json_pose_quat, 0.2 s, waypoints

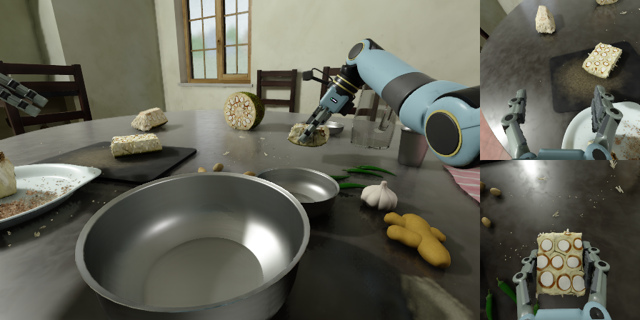R 703 -407 67, 36 39 -85, 74 -67 0, 72. L 842 262 170, 65 -41 -64, -66 -72 -21, 104. Camera 171 -31 218, 89 -31 -33, -33 -95 0
{"right": {"position": [0.703, -0.407, 0.067], "rotation": [0.109, -0.879, -0.389, -0.253], "gripper": 0.072}, "left": {"position": [0.842, 0.262, 0.170], "rotation": [0.060, 0.828, -0.366, 0.420], "gripper": 0.104}}

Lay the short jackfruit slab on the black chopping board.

{"right": {"position": [0.727, -0.344, 0.068], "rotation": [0.108, -0.879, -0.389, -0.253], "gripper": 0.068}}
